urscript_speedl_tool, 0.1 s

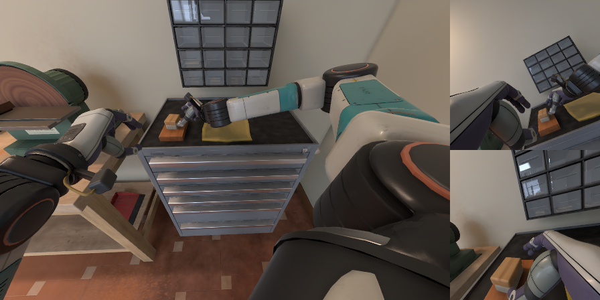R -170 294 539, -80 58 16, 9 -16 98, 76, tips 15 3 122, 24 96 121, 6 92 123, -9 31 78, -18 32 70. L -209 204 284, 16 70 70, 17 68 -71, 35, tips 15 -21 122, 24 -71 123, 6 -70 123, -9 -31 78, -19 -32 70. Camera 362, 0 66 75, 100 0 0

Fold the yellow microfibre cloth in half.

speedl(in_tool([-0.037, 0.037, -0.077, 0.21, -0.31, -0.52]), a=5) # right
rq_move(49) # right
set_thumb([0.000, 0.000, 0.000]) # right
set_index([0.000, 0.000, 0.000]) # right
set_middle([0.000, 0.000, 0.000]) # right
set_ring([0.000, 0.000, 0.000]) # right
set_little([0.000, 0.000, 0.000]) # right
speedl(in_tool([0.068, -0.019, 0.080, -0.10, -0.03, 0.60]), a=5) # left
rq_move(206) # left
set_thumb([0.009, -0.112, -0.028]) # left
set_index([-0.007, 0.054, -0.010]) # left
set_middle([0.001, 0.046, -0.017]) # left
set_ring([-0.002, 0.005, -0.037]) # left
set_little([0.003, 0.002, -0.031]) # left
